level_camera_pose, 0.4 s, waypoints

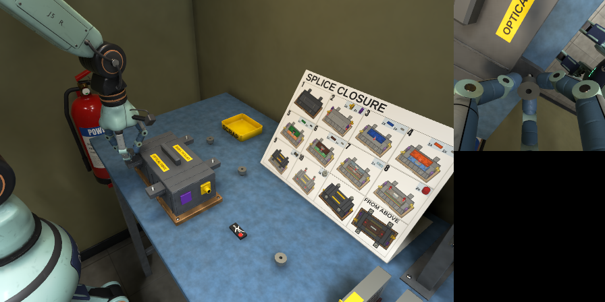R -271 464 625, 0 100 0, -77 0 -64, 19, tips 0 -18 146, 15 9 146, -15 9 146. Base. Camera 581, -1 60 80, 100 2 0
R432616406500600500423500436019t500500500i500500500m500500500 B500500500

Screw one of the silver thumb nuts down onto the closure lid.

R432618406500600501423500436005t500510495i488493493m511493494
